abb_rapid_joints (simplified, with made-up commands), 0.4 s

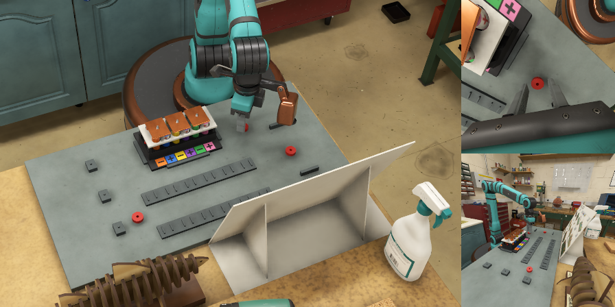R joints 6 -5 110 0 75 -66, 598 -59 49, 0 0 -100, -86 51 0, 40. Base. Camera 1774 -478 1411, -61 20 -77, 26 96 5
MoveAbsJ [6.3,-4.5,109.8,0.1,74.8,-65.6], v10, fine, tool0;
g_MoveTo 39.7;
Set_base [0.0,0.0,0.0];

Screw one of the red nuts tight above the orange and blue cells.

MoveAbsJ [6.2,-4.4,111.5,0.1,72.6,-65.5], v50, fine, tool0;
g_MoveTo 0.0;
Set_base [-0.1,0.0,0.0];
